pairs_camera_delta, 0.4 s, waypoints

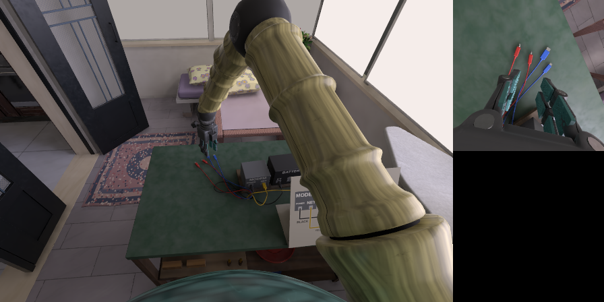R -87 -12 1021, -1 67 74, 72 -51 47, 42. Base. Head -12 45. Camera 851, 0 -71 -71

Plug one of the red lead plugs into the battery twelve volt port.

position x=-29 y=+47 z=+70 rotation rx=-2.4 ry=-2.7 rz=-4.4 | base forward=+0 left=+0 turn_left=+0.0
